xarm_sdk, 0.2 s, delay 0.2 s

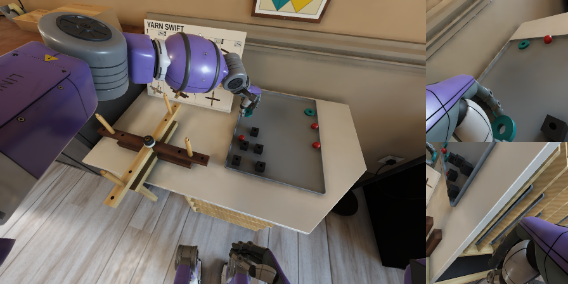R 171 -53 12, 23 96 -15, 70 -27 -66, 4, tips 15 37 125, 21 56 125, 4 56 125, -12 57 122. L 628 -75 73, 0 0 -100, -76 65 0, 34, tips 15 -20 124, 24 -69 126, 7 -69 125, -10 -41 62. Base. Head 7 56. Camera 184 8 493, 55 7 -83, 12 -99 0
right.set_servo_cartesian([171.0, -52.7, 12.0, -102.5, -47.1, -4.4])
right.set_gripper_position(38)
right.move_thumb(15.0, 37.0, 124.6)
right.move_index(21.2, 56.3, 125.0)
right.move_middle(3.8, 56.4, 125.1)
right.move_ring(-12.4, 56.9, 121.6)
left.set_servo_cartesian([628.0, -75.2, 73.5, -179.8, 0.0, -130.3])
left.set_gripper_position(303)
left.move_thumb(15.0, -19.9, 124.5)
left.move_index(23.7, -69.5, 125.6)
left.move_middle(6.6, -68.8, 125.5)
left.move_ring(-9.8, -40.9, 61.6)
base.move(0.0, 0.0, 0.0)
head.move(6.8, 56.2)

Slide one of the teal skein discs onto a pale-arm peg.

right.set_servo_cartesian([170.9, -52.6, 12.0, -102.6, -47.1, -4.4])
right.set_gripper_position(34)
right.move_thumb(15.6, 37.9, 124.1)
right.move_index(21.2, 56.2, 124.8)
right.move_middle(3.7, 56.6, 125.1)
right.move_ring(-12.4, 57.2, 121.6)
left.set_servo_cartesian([586.1, -30.2, 124.1, -179.9, -0.2, -140.7])
left.set_gripper_position(167)
left.move_thumb(15.7, -26.1, 123.6)
left.move_index(23.2, -66.6, 125.1)
left.move_middle(6.6, -67.0, 124.3)
left.move_ring(-9.8, -41.0, 61.6)
base.move(-0.1, -0.1, 0.0)
